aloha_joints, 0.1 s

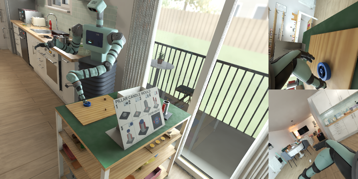R joints -23 25 18 140 49 -43 91, 371 -326 329, 72 66 -20, 68 -74 2, 81, tips 13 -10 103, 18 89 104, 3 90 105. L joints 46 14 -47 56 52 -131 125, 492 219 60, -37 31 -88, -65 -76 0, 69, tips 12 2 105, 20 -80 106, 6 -80 106. Torso joints 368. Base. Camera 1422 911 723, -87 -28 -42, -37 92 16
[0.805, 0.241, -0.828, 0.969, 0.903, -2.293, 2.189, 0.86, 0.012, 0.002, 0.105, 0.020, -0.080, 0.106, 0.006, -0.080, 0.106, -0.402, 0.443, 0.320, 2.452, 0.851, -0.747, 1.596, 1.00, 0.013, -0.010, 0.103, 0.018, 0.089, 0.104, 0.003, 0.090, 0.105, 0.368, 0.000, 0.000, 0.000]

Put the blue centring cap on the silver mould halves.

[0.791, 0.249, -0.858, 0.941, 0.873, -2.214, 2.164, 0.86, 0.012, 0.001, 0.105, 0.020, -0.080, 0.106, 0.005, -0.080, 0.106, -0.402, 0.443, 0.320, 2.452, 0.851, -0.747, 1.596, 1.00, 0.013, -0.010, 0.103, 0.018, 0.089, 0.104, 0.003, 0.090, 0.105, 0.368, 0.000, 0.000, 0.000]
